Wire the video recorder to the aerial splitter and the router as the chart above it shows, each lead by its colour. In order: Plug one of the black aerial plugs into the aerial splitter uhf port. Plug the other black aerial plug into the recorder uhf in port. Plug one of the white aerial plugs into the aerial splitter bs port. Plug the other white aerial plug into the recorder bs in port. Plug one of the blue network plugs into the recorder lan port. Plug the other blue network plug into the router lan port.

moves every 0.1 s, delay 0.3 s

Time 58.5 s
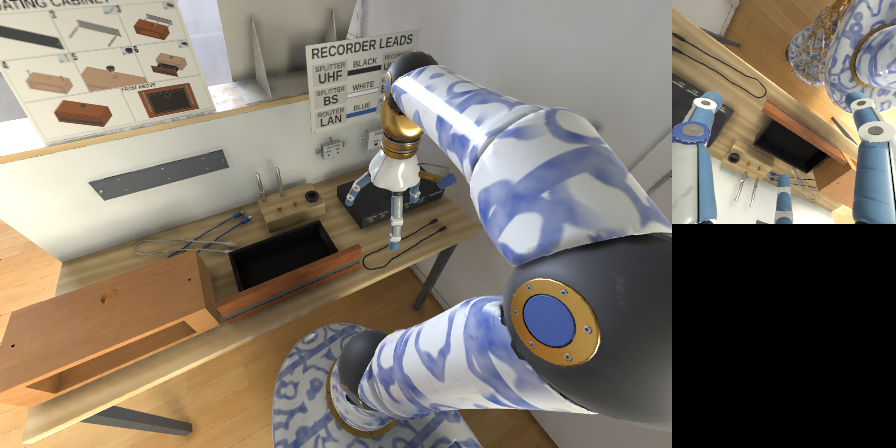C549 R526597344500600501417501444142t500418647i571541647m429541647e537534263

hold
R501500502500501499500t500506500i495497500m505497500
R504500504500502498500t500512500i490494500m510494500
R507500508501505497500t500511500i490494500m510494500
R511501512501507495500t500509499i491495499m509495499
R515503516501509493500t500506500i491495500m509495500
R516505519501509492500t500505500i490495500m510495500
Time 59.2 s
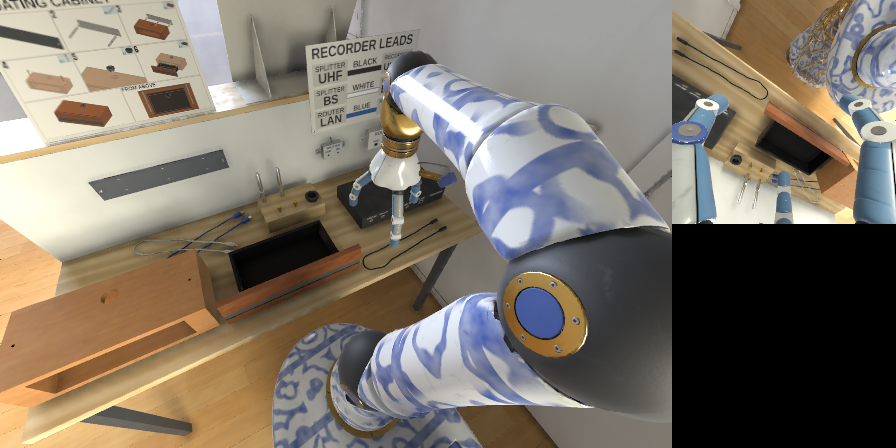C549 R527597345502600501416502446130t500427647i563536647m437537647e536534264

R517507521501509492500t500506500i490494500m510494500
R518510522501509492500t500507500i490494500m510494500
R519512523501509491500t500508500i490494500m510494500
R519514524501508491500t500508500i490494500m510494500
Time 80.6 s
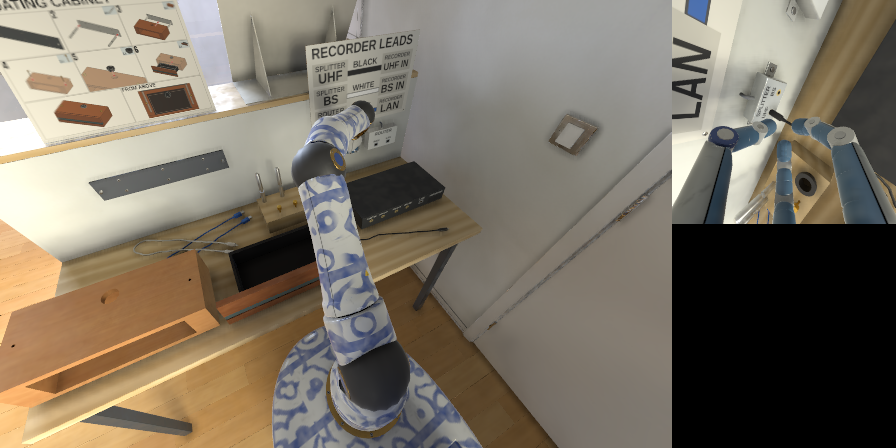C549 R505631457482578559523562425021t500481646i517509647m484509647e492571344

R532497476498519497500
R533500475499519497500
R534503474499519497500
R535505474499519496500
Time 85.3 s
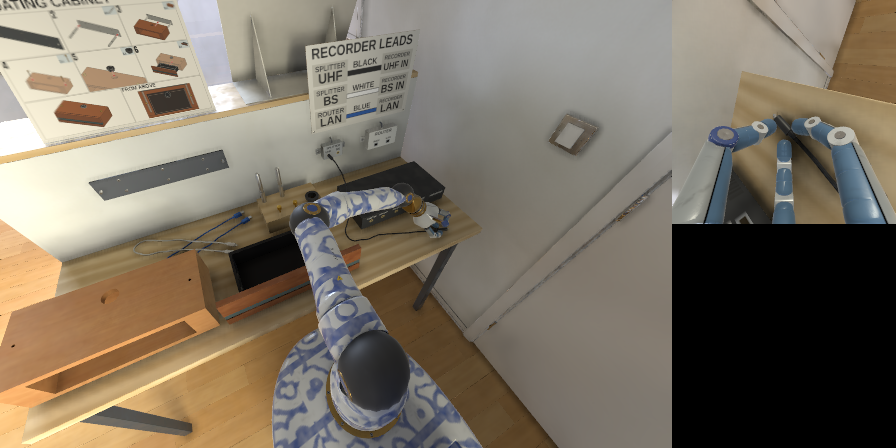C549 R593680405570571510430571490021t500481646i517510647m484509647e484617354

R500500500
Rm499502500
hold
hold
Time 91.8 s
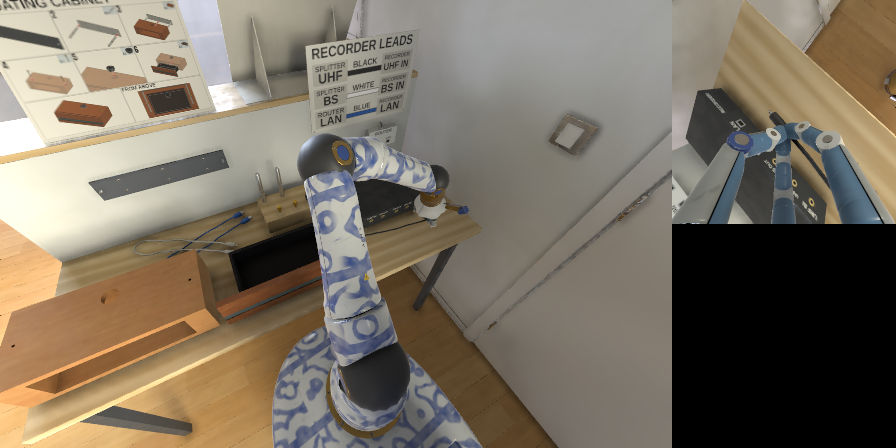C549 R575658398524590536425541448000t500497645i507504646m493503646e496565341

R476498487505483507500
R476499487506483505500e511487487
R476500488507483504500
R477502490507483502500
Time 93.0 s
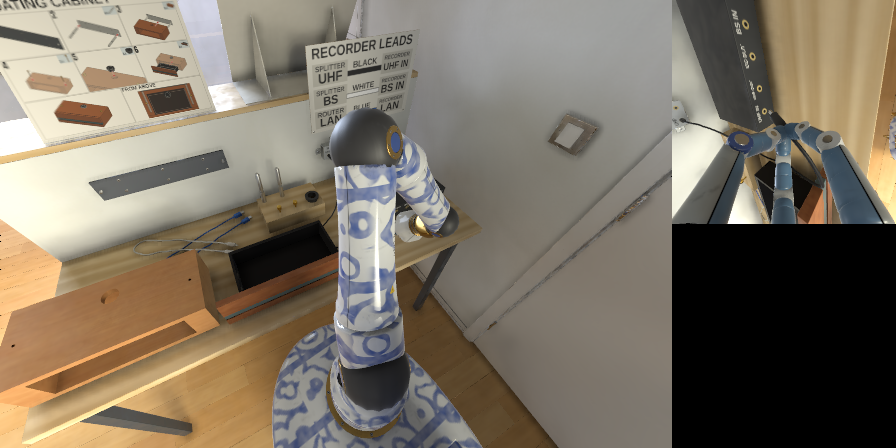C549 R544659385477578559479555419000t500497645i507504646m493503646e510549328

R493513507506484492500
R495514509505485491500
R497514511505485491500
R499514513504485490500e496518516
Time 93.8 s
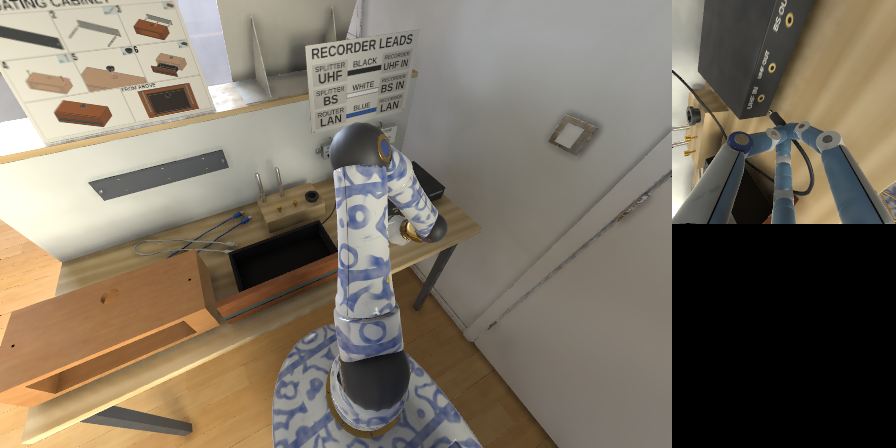C549 R539671393469576557530565430000t500497645i507504646m493503646e509561340

hold
hold
hold
hold
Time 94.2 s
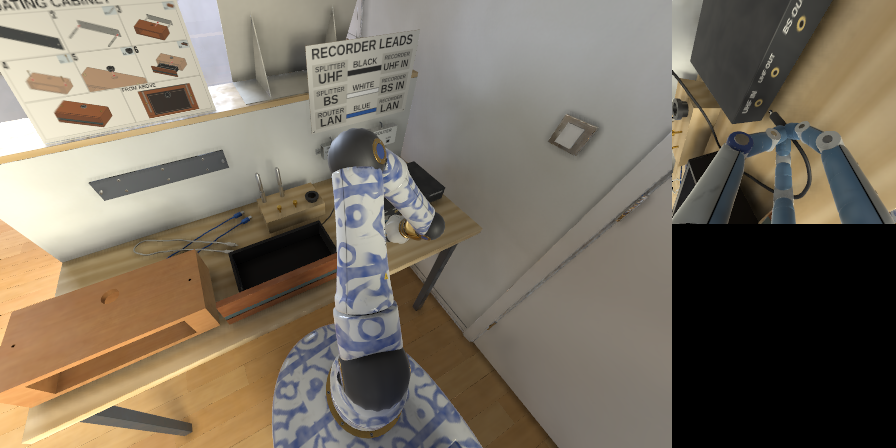C549 R539673395469576557537565433000t500497645i507504646m493503646e509563342

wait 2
R499500502501499500500
R497499505501498500500
R494499508500497500500
R493500510501497501500
R495500508501498501500
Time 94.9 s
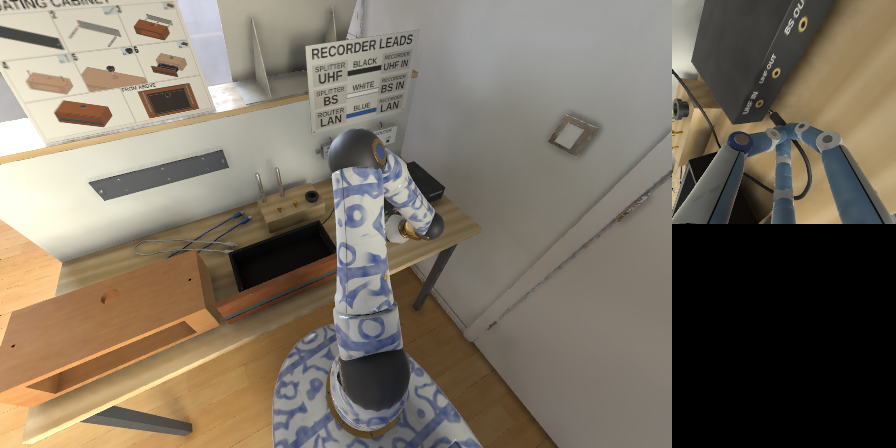C549 R539673396469576557537565434000t500497645i507504646m493503646e509563342

R498499505500499500500
R498499503
R499500503
R499500502
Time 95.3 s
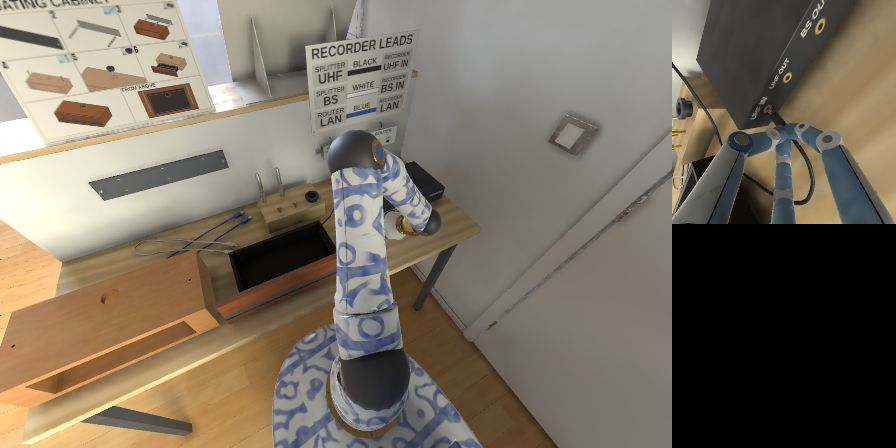C549 R537673399466575556539566436000t500497645i507504646m493503646e508564343

hold
R499500501
hold
hold
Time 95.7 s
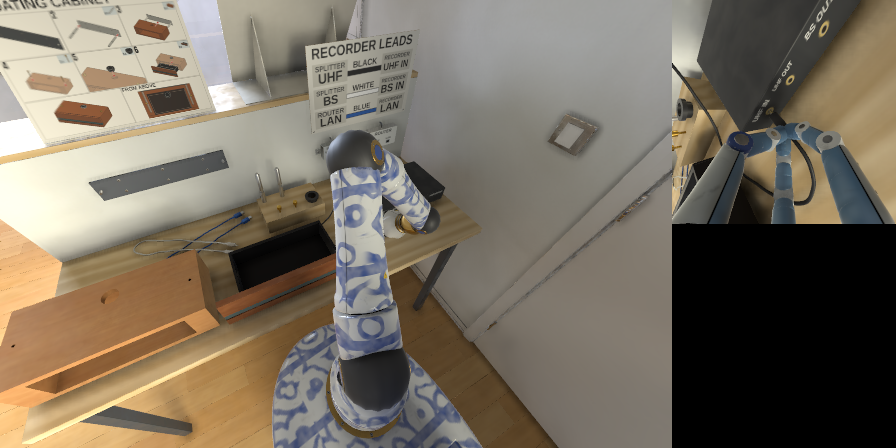C549 R536672400466575556539566436000t500497644i507504646m493504646e508565343

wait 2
R497500502504500493500
R494500504507500486500
R493500504508500483500
R493501504509500483500
R493501504509500483500
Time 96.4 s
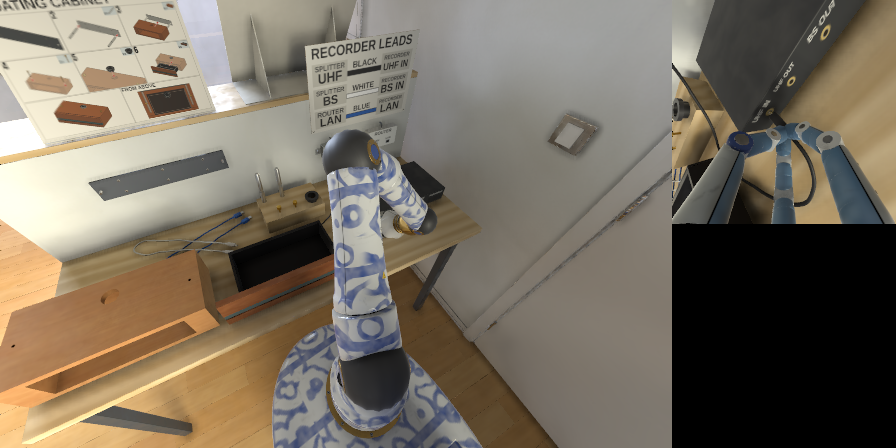C549 R536672400471575559544565438000t500497644i507504646m493504646e506564342

R493501504507500486500e466511497
R495501505502499497500
R497500507497499509500m535480465
R499500508494499516500
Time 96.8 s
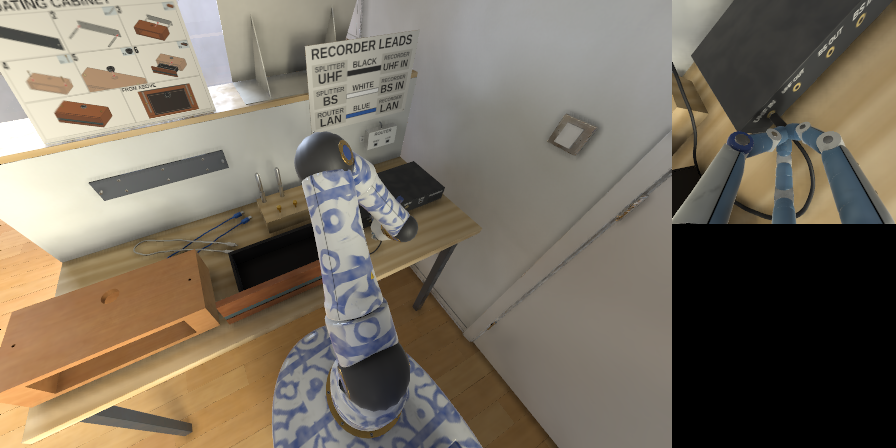C549 R535672401490573568559559445000t500498644i507505646m493504646e495563339

R499499508492499517500t500524481
R500499506492499518500
R500500506493499517500
R499500506496500511500
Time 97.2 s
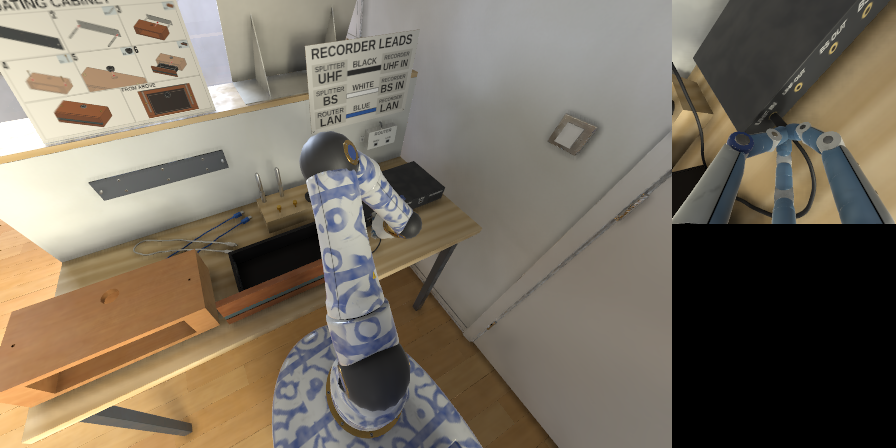C549 R534672402480575563551563441000t500498644i507505646m492504647e497564340

R498500505499500504500
hold
hold
R498500501
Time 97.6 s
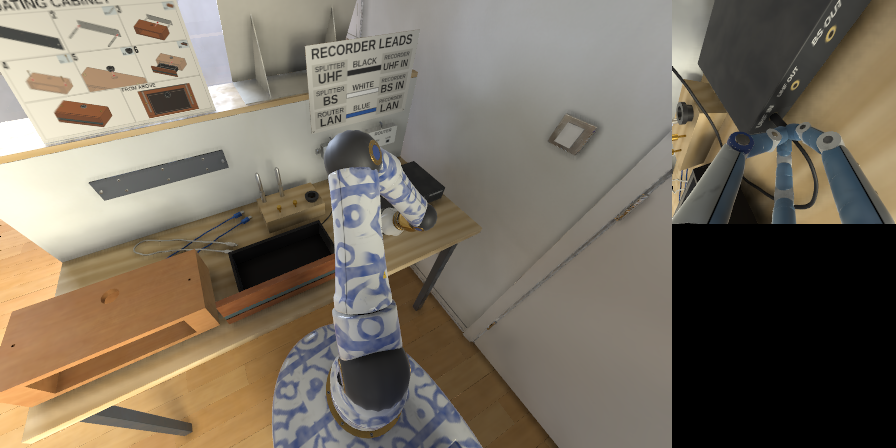C549 R535672402467576556539565435000t500498644i506505646m492505647e507565343

R500500498
R500500498
R500500498
hold
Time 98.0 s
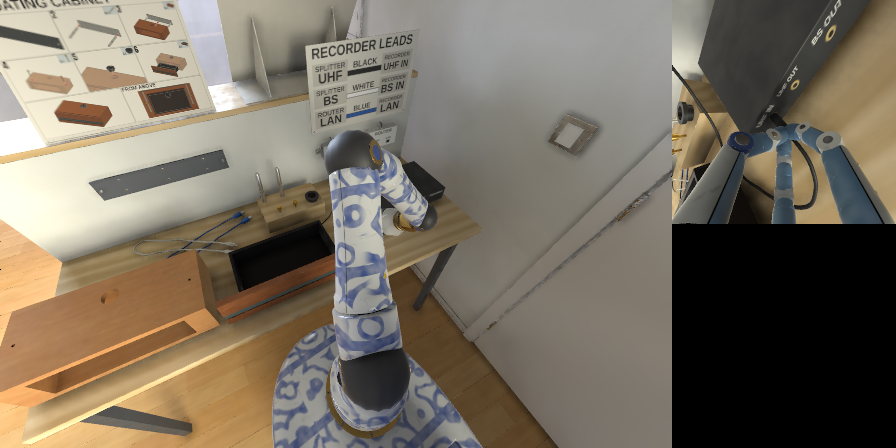C549 R535672402467575556539566436000t500498644i506505646m492504647e507565343

hold
Rt500522484i469481470m532482470
Rt500508493i483489485m518490485
Rt500490501i502500498m499501498
Rt500485502i509505500m491506500
Ri510506501m490507501
Rt500492502i508505502m492505502
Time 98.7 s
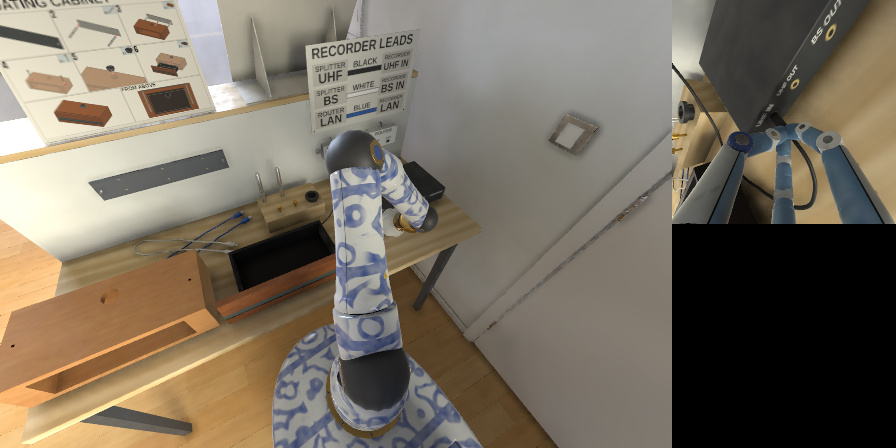C549 R535672401466575557539566436000t500497644i507504646m493504646e508565343

Rm497502501
hold
hold
hold
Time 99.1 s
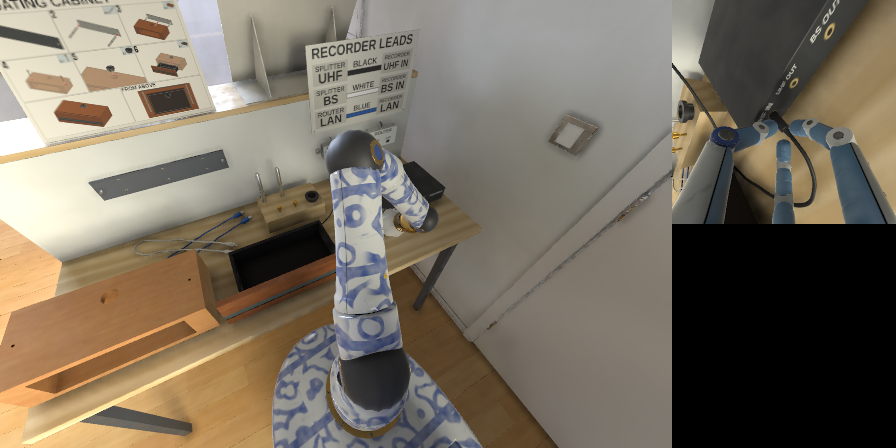C549 R536672401466575557539566436019t500482646i515509646m484509646e508564343

R500498500
R501496499
R503491496
R504485492
R505477490
R505470492
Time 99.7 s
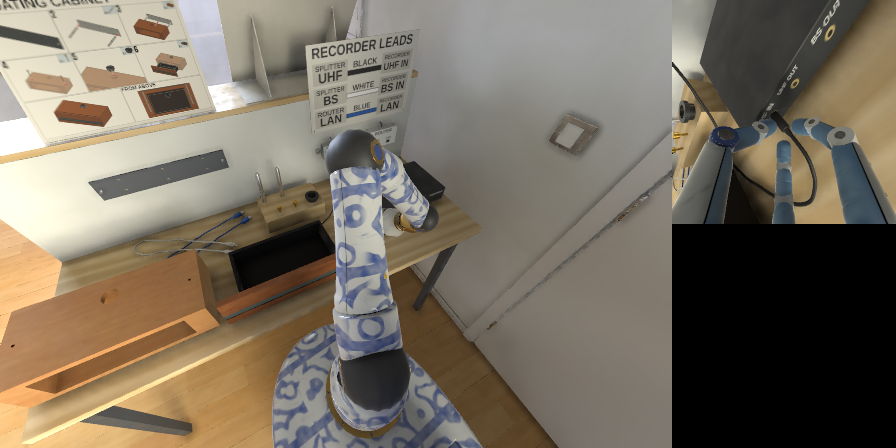C549 R536671401466575557539566436021t500482647i516509646m484509647e508563341

R504463494
R502455497
R500450499e495474469
R500448500e495477469
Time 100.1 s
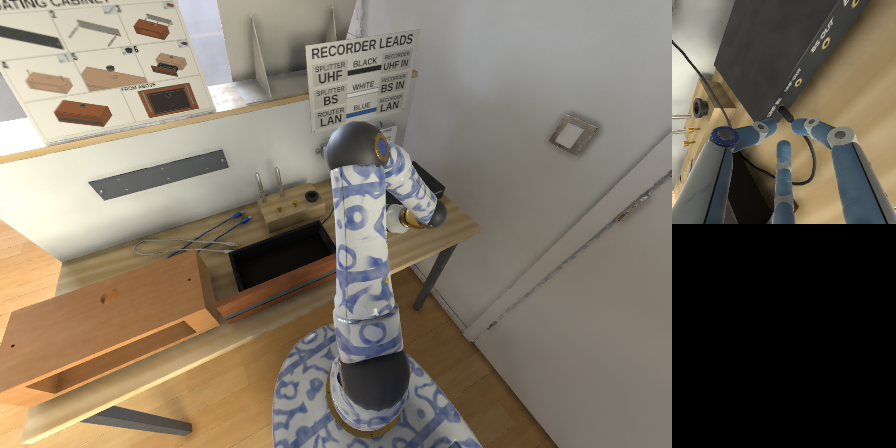C549 R538660397466575557539566436021t500482647i516509646m484509647e508554333

R500449501
R500451501
R500459500
R500472500
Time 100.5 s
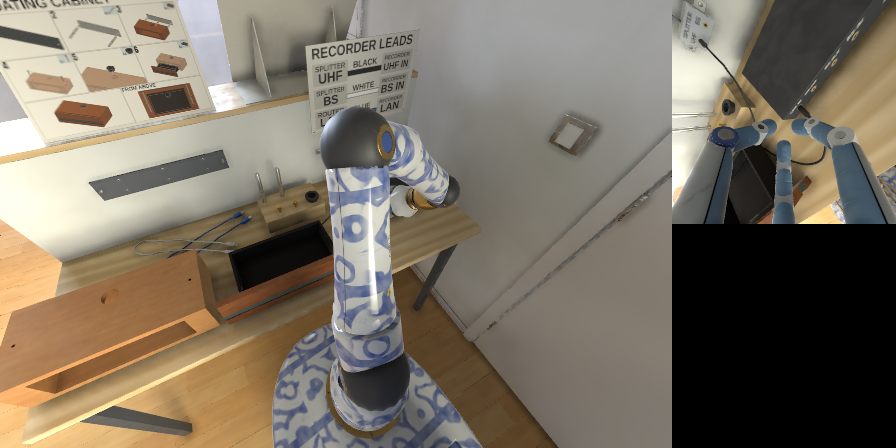C549 R538639397467575557539566436021t500482647i516509646m484509647e507543319

R500484501
R500494501
hold
R500500500
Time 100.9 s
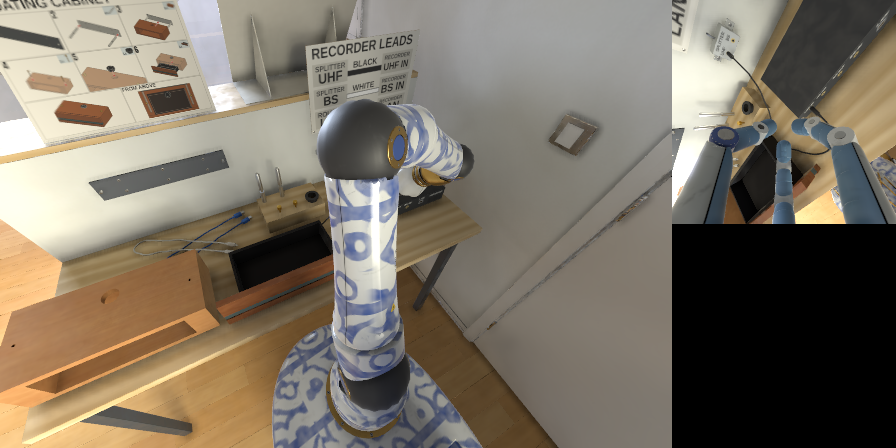C549 R538624397467575557539566436021t500482647i516509646m484509647e507539311

hold
B501502500
B503509500
B507518500
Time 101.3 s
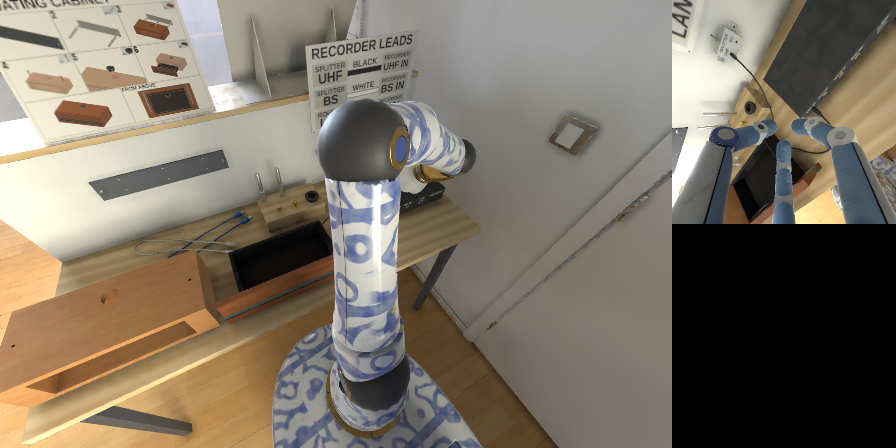C549 R538623397466575557539566436021t500482647i516509646m484509647e507539311

B511527500
B514536500
B517544500
R499499499 B520550500
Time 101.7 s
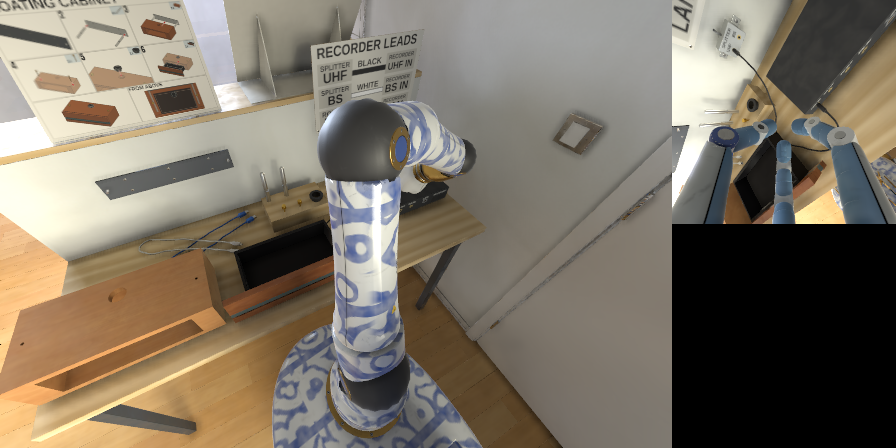C549 R538623397466575557539566436021t500482647i516509646m484509647e509539311

B522556500
B524560500
B525562500
B525564500
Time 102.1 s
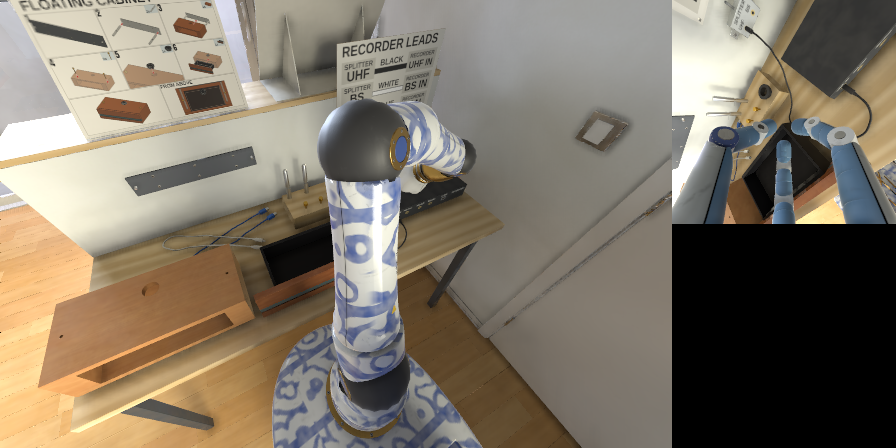C549 R538623397466575557539566436021t500482647i516509646m484509647e510539311

B524563500
B524562500
B523557500
B521552500
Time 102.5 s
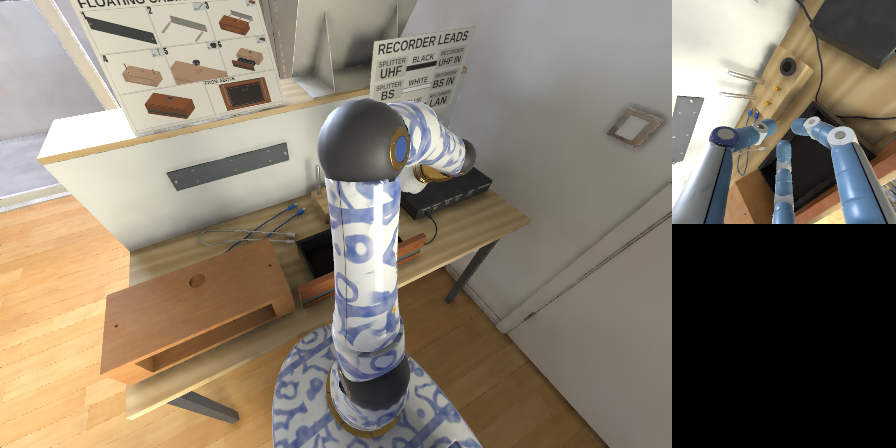C549 R538623397466575557539566436021t500482647i516509646m484509647e511539311

B518546500
B515539500
B512530500
B508521500
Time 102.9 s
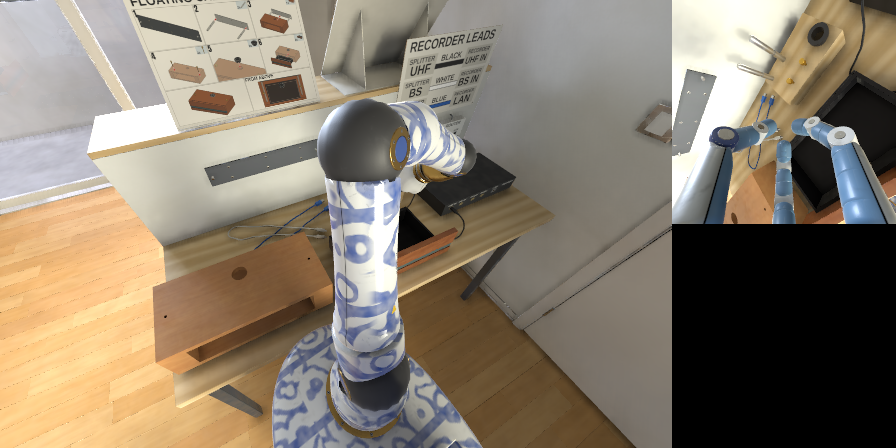C549 R538623397466575557539566436021t500482647i516509646m484509647e510539311

B504511500
hold
hold
hold
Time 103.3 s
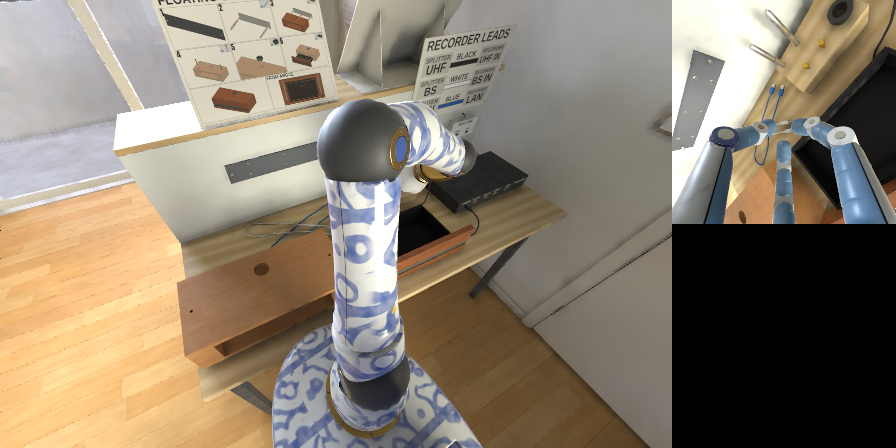C549 R538623397466575557539566436021t500482647i516509646m484509647e508539311

hold
hold
hold
R499498500499502501500
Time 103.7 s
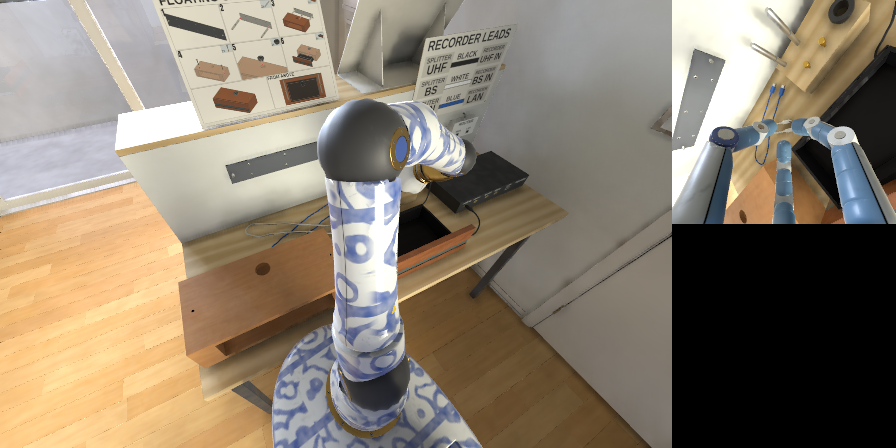C549 R538623397466575557539566436021t500482647i516509646m484509647e507539311

R497497501497504503500
R495495501495507505500
R493493501493510506500
R491492501492513507500
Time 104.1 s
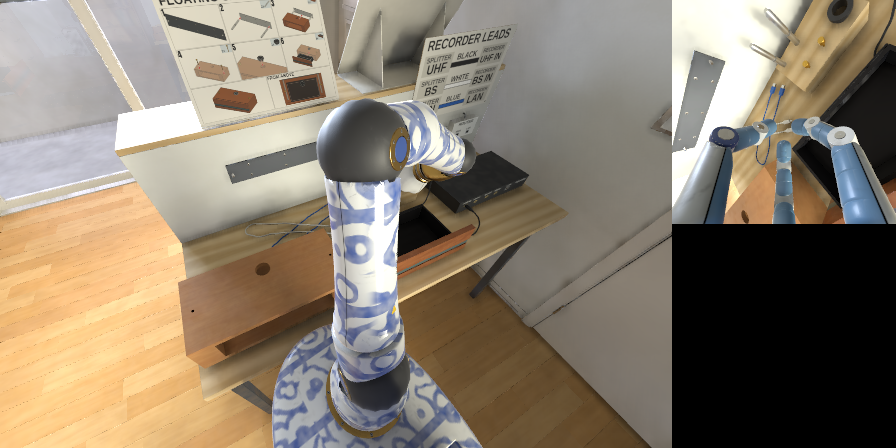C549 R538622397467576556537566434021t500482647i516509646m484509647e507539310

R489492501491514507500
R488491500491514507500
R488491500490514506500
R487492499490514505500
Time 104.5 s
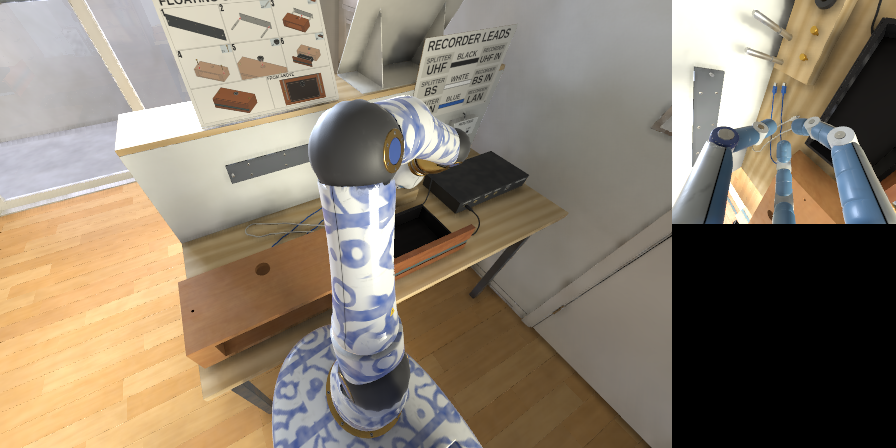C549 R535619397468578554519561423021t500482647i516509646m484509647e505538308

R485493499490514505500
R485493499489514504500
R484494499489514503500e480505502
R482495499489514503500
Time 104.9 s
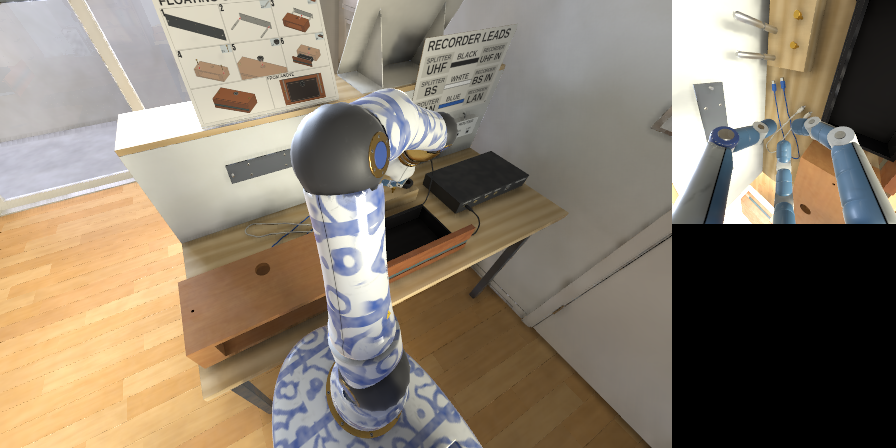C549 R529616396472583548497549413021t500482647i516509646m484509647e501537305

R482496498489514502500
R483497498489514501500
R481498498489514500500
R479499498489514499500
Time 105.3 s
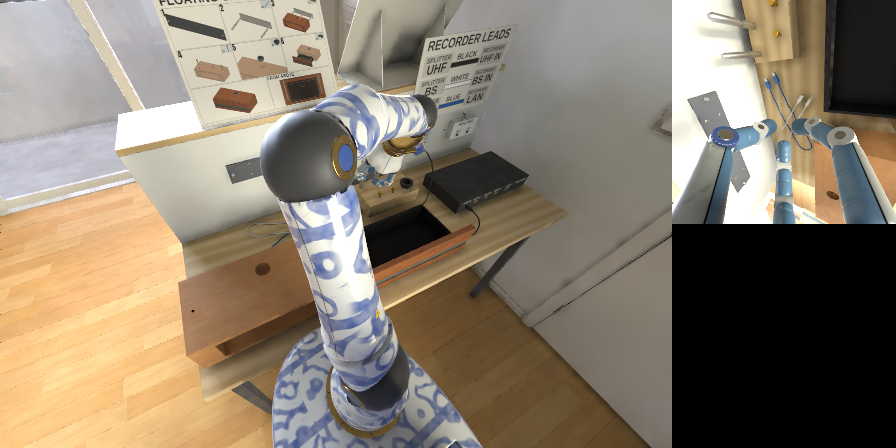C549 R522613395479590538473532409021t500482647i516509646m484509647e491540305

R479500498489514498500
R479502499490515497500
R479504499491515496500
R479506499491514495500
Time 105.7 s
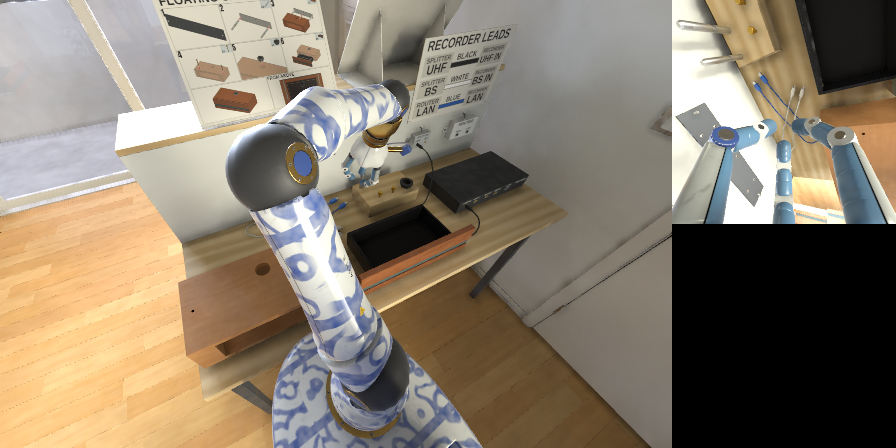C549 R514613394486595529456520412021t500482647i516509646m484509647e483543306

R479508499492514493500
R480511500493515492500
R480513501494514491500
R482515502495514491500
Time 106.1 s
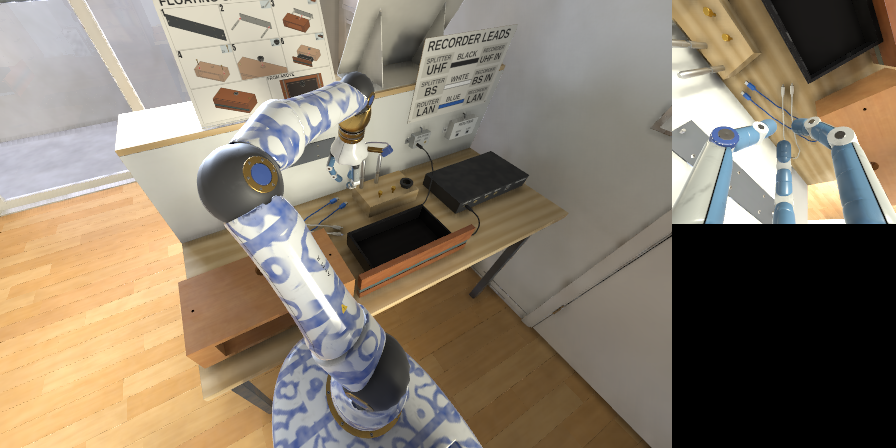C549 R506615393499598517439513422021t500482647i516509646m484509647e472550309

R483517502496514490500
R484519503498514489500
R485521504499514489500
R487523506500513489500
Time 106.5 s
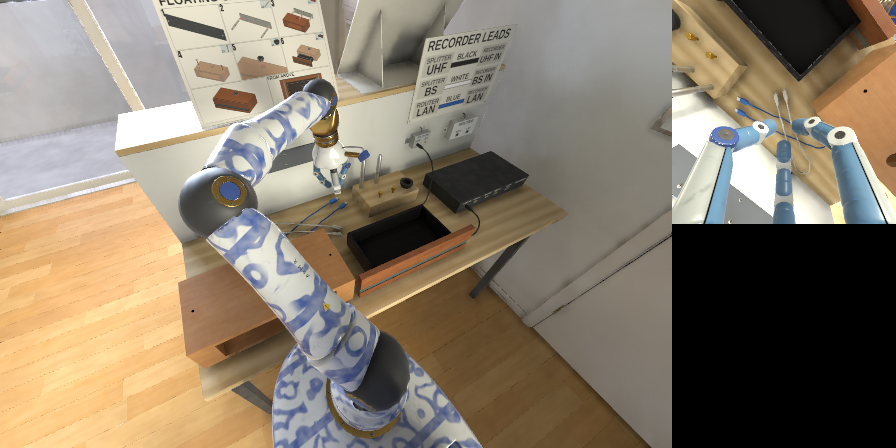C549 R498621393515599508425517436021t500482647i516509646m484509647e461561312

R489525507501513488500
R490527508502513488500
R492529508502513489500
R494531509503514489500
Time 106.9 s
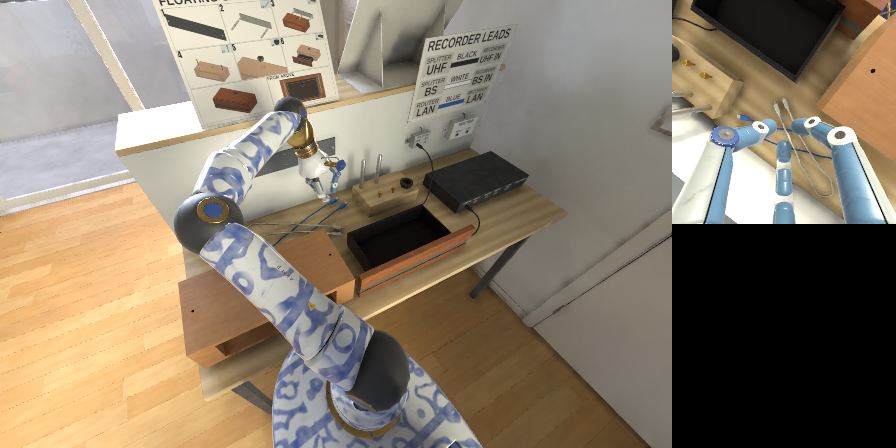C549 R491632396536593501417532454021t500482647i516509646m484509647e450579316

R495533511504513489500
R496535512505513489500
R498536513506513489500
R500538514507513489500
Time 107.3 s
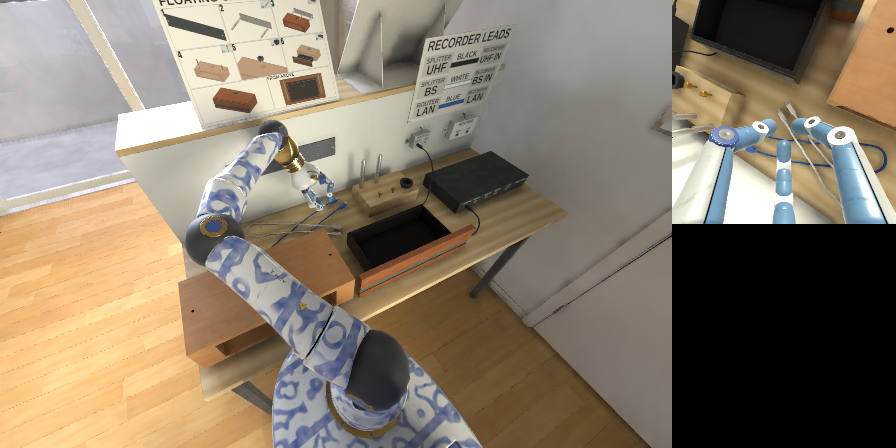C549 R489643399549587497416546471021t500482647i516509646m484509647e447590320

R501539515507513490500
R503539516507512491500
R504538516507511492500
R503529512505508494500
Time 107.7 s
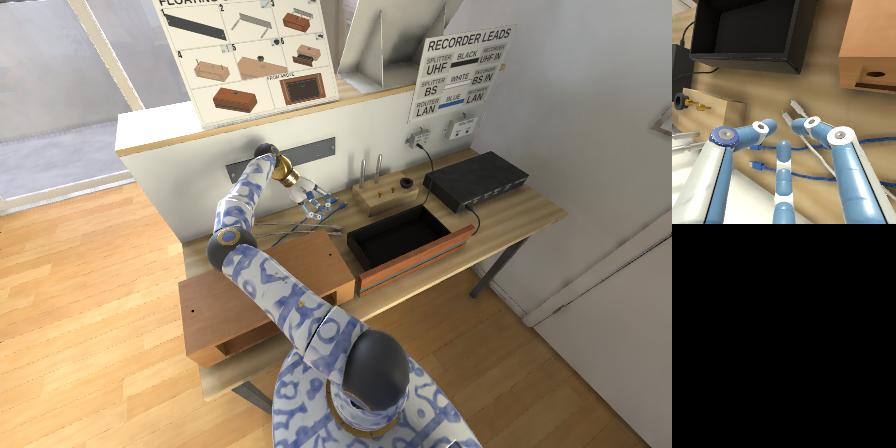C549 R489659404562578493422562492021t500482647i516509646m484509647e448607326

R502519507504505497500
R501509503502502499500
hold
hold
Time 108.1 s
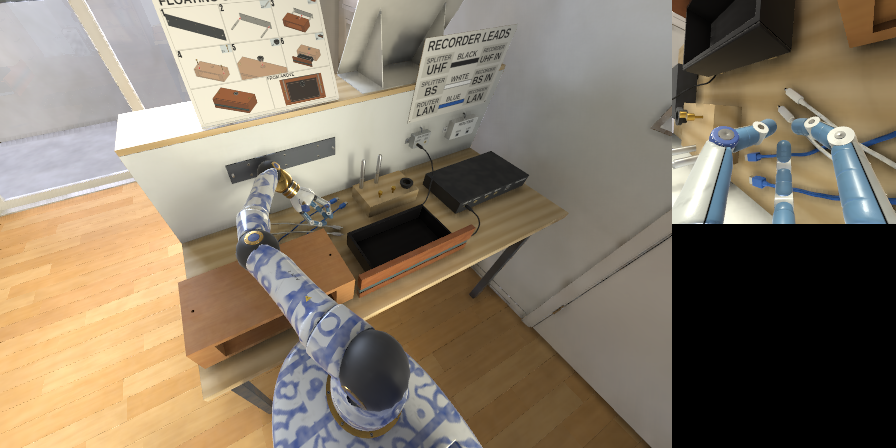C549 R490673410570571490430571508021t500482647i516509646m484509647e456621336

hold
hold
hold
R501500500
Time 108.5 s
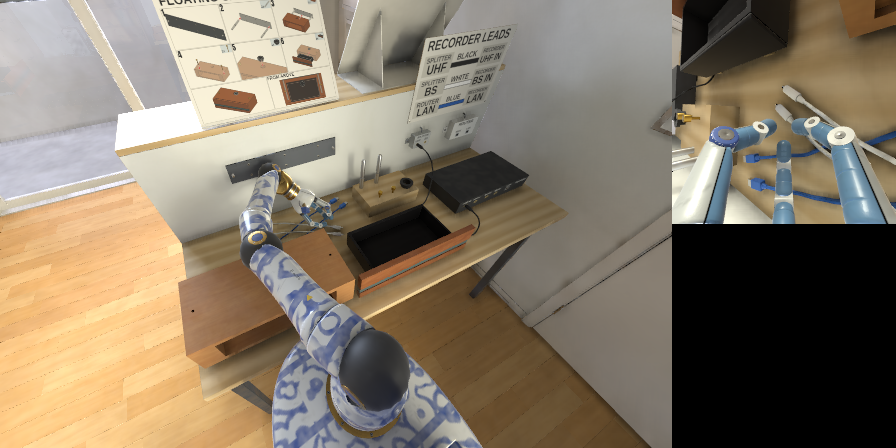C549 R490675410570571490430571510021t500482647i516509646m484509647e457622337

R502501500
R504502500
R505502500501501500500
R505502499
R504502499
R504503499
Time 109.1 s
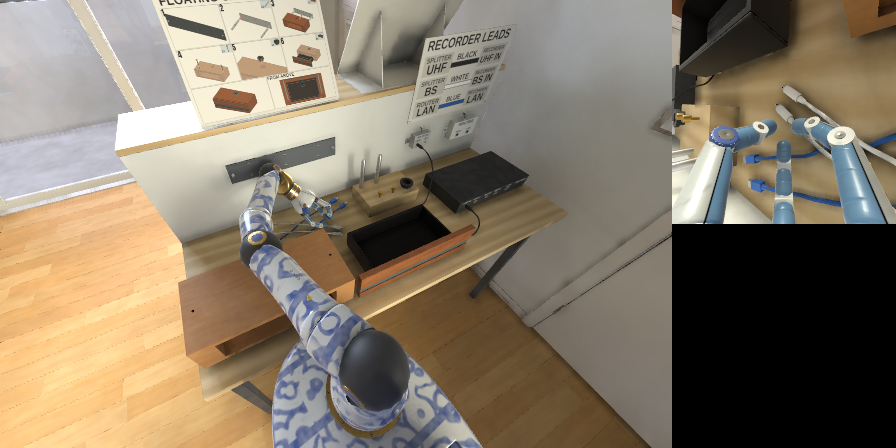C549 R491675410570571490430571510021t500482647i516509646m484509647e457623337

R504503499
R504502499
R504502500
R505503500
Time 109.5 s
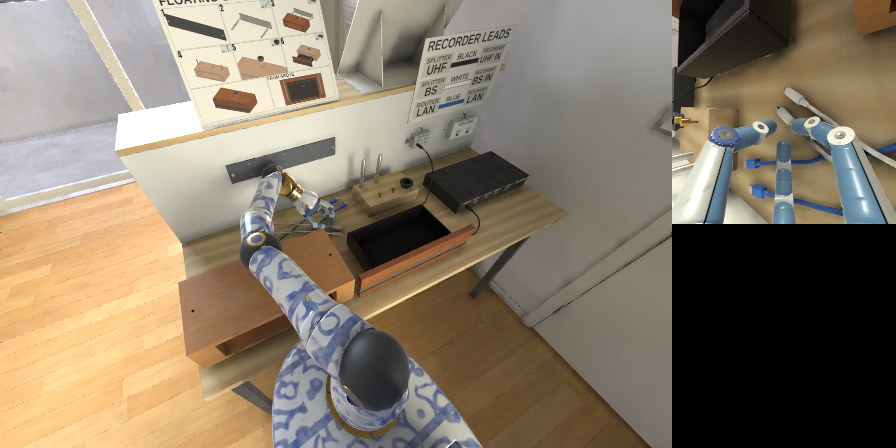C549 R493676410570571490430571511021t500482647i516509646m484509647e457623336

R504503499500501500500
R502504499
R501505500
R500505500
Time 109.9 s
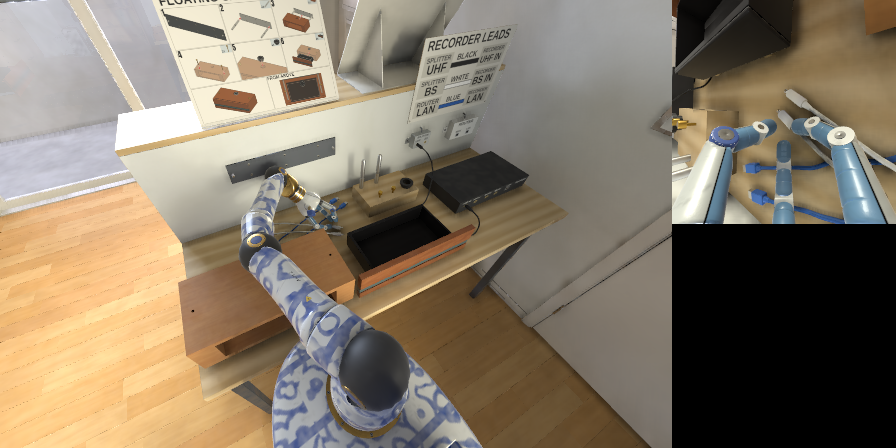C549 R495678410570571490430571511021t500482647i516509646m484509647e457624336

R500505500
R500505500
R500505500
R500505500
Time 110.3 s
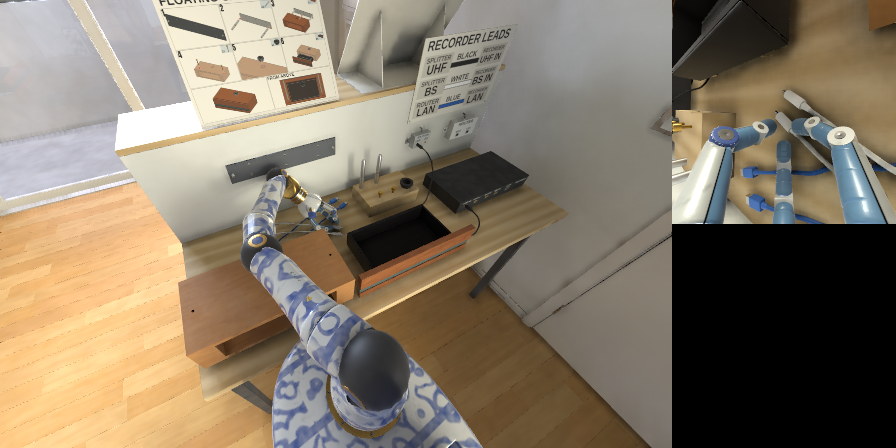C549 R495680410570571489430571512021t500482647i516509646m484509647e457625336

R500499500
Ri500503501m500503501
hold
Rm500501500
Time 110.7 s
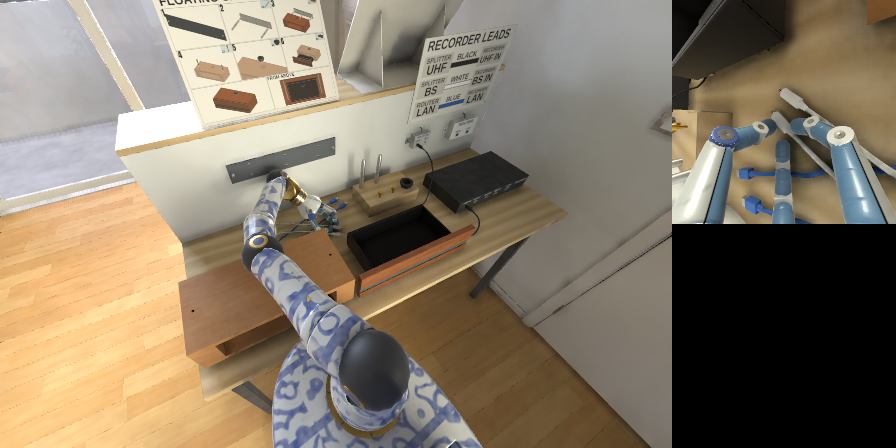C549 R495681410570571489430571512020t500482647i516507646m484507646e458626337

hold
hold
hold
R500500498t500503500i498499500m502499500
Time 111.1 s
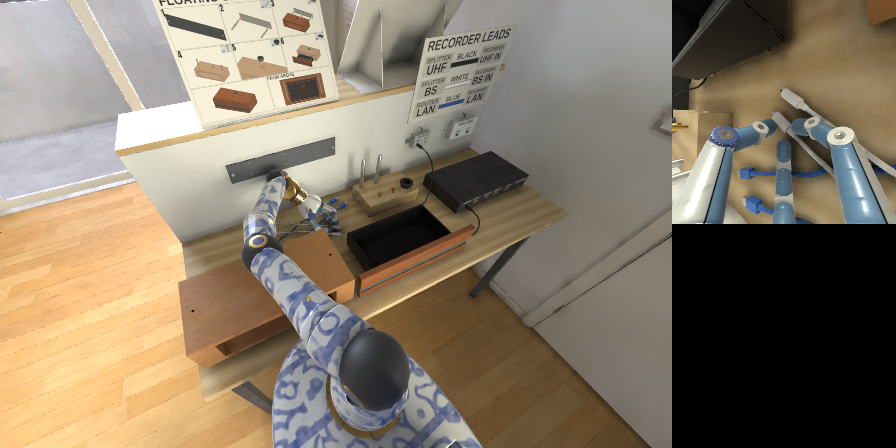C549 R495681410570571489430571511021t500482647i516509646m484509647e458625336

R500500496t500505500i496498500m504498500
Rt500505500
Rt500505500i496498500m504498500
Rt500505500i496498500m504497500
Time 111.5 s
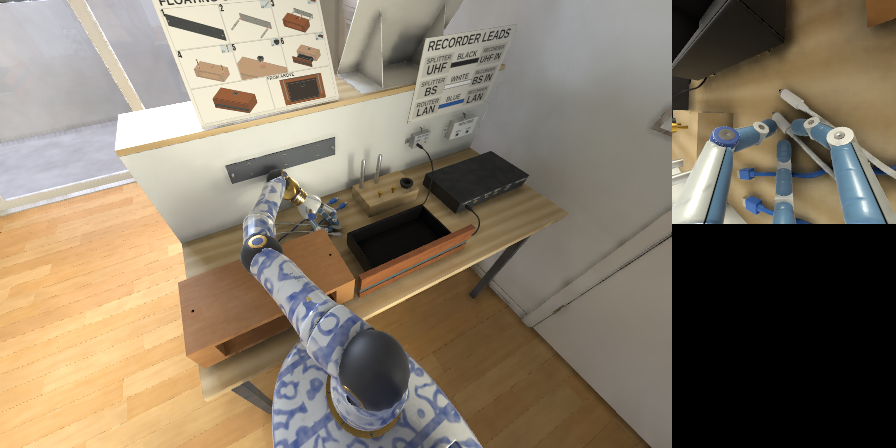C549 R495681409570571489430571512018t500483647i515509646m485509646e457626336

Rt500505500i496498500m504497500
Rt500505500i496497500m504497500
Rt500505500i500500499m501500500
Rt500503498i495498497m505498497
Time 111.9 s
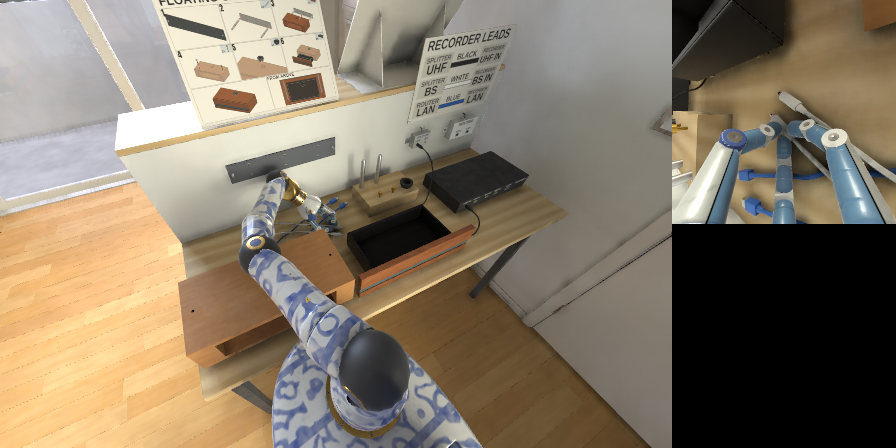C549 R495681409570571489430571511008t500489647i511506647m489506647e456626335

Rt500504497i492496495m508496495
Rt500505497i491496496m509495495
Ri493496497
Ri493496497
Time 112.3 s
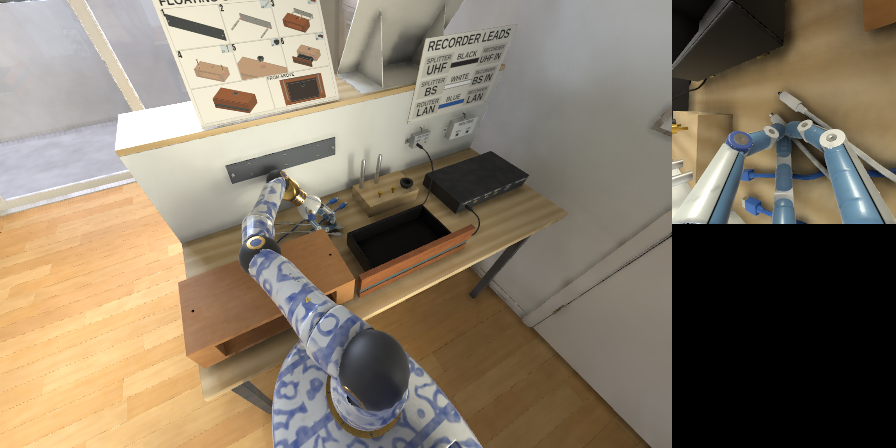C549 R495681409570571489430571512002t500493646i509505646m491505646e456626335

R500500500t500505497i492496496m508496496
Rt500506497i491495495m509495495
Rt500507496i490495494m511495494
Rt500508495i489494493m512494493
